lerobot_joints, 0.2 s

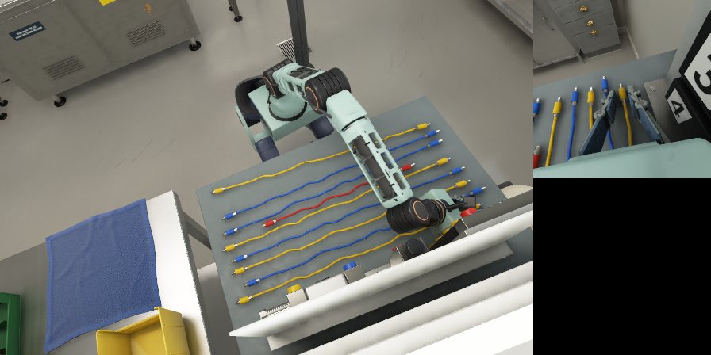R joints -2 48 -4 59 56 74 -101, 694 211 23, 10 76 -64, 99 -13 1, 25. Torso joints 89. Camera 803 -270 934, -47 5 -88, 45 87 -19
{"j1.pos": -1.9, "j2.pos": 48.5, "j3.pos": -4.2, "j4.pos": 59.5, "j5.pos": 55.7, "j6.pos": 74.4, "j7.pos": -101.0, "grip.pos": 18, "t1.pos": 89.2}

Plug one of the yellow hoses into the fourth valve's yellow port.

{"j1.pos": -1.9, "j2.pos": 48.5, "j3.pos": -4.1, "j4.pos": 59.5, "j5.pos": 55.7, "j6.pos": 74.3, "j7.pos": -101.0, "grip.pos": 0, "t1.pos": 89.2}
